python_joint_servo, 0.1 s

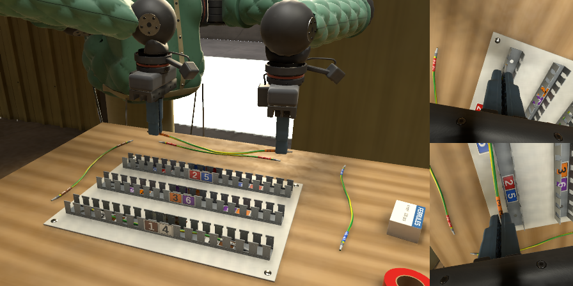R joints 115 54 -116 118 -80 80 20, 673 -260 889, -3 -2 -100, 65 -76 -1, 3. L joints 92 14 -89 78 90 -92 -70, 871 -94 890, 2 2 -100, 72 -69 0, 3. Torso joints 521. Camera 1369 -534 1177, -79 47 -40, 51 86 1
right.servo_j([2.004, 0.939, -2.031, 2.065, -1.389, 1.391, 0.345])
right.gripper.move(0.003)
left.servo_j([1.611, 0.243, -1.562, 1.359, 1.572, -1.604, -1.219])
left.gripper.move(0.003)
torso.move(0.521)

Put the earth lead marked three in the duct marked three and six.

right.servo_j([2.002, 0.973, -2.041, 1.995, -1.393, 1.422, 0.245])
right.gripper.move(0.000)
left.servo_j([1.613, 0.142, -1.569, 1.224, 1.552, -1.596, -1.298])
left.gripper.move(0.000)
torso.move(0.523)
